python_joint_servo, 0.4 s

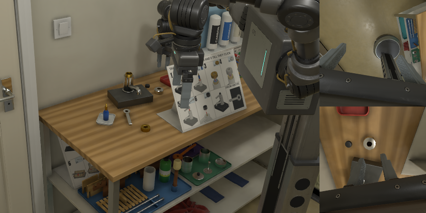R joints 100 83 -119 100 -71 -2 -123, 362 -598 976, 0 -1 -100, -76 65 0, 34. L joints -26 147 35 89 -84 49 123, 481 411 1372, 0 0 -100, 0 -100 0, 110. Torso joints 855. Base. Camera 693 1381 1890, -14 -86 -50, -99 12 8
right.servo_j([1.739, 1.448, -2.069, 1.739, -1.244, -0.040, -2.154])
right.gripper.move(0.034)
left.servo_j([-0.447, 2.560, 0.603, 1.561, -1.465, 0.854, 2.140])
left.gripper.move(0.110)
torso.move(0.855)
base.move(0.000, 0.000, 0.000)

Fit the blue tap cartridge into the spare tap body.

right.servo_j([1.667, 1.206, -2.026, 1.743, -1.206, -0.028, -1.912])
